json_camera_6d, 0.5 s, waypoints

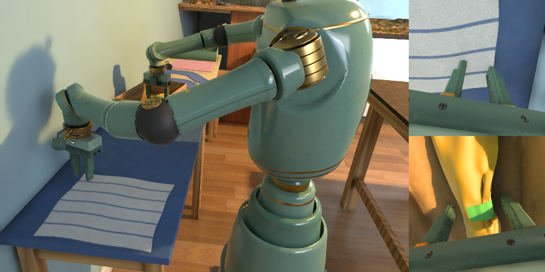R -209 -162 1458, -6 89 46, 95 19 -24, 73. L -330 102 893, -6 90 44, -90 -24 36, 32. Base. Camera 555, 6 -89 -44
{"right": {"position": [-0.209, -0.162, 1.458], "rotation": [0.301, -0.421, 0.856, 0.952, 0.185, -0.244], "gripper": 0.073}, "left": {"position": [-0.330, 0.102, 0.893], "rotation": [-0.424, 0.375, -0.825, -0.903, -0.240, 0.355], "gripper": 0.032}, "base": [0.000, 0.000, 0.000]}

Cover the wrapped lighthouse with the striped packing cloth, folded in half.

{"right": {"position": [-0.208, -0.211, 1.378], "rotation": [0.312, -0.419, 0.853, 0.948, 0.188, -0.255], "gripper": 0.068}, "left": {"position": [-0.330, 0.102, 0.893], "rotation": [-0.424, 0.375, -0.825, -0.903, -0.241, 0.355], "gripper": 0.032}, "base": [0.000, 0.000, 0.000]}
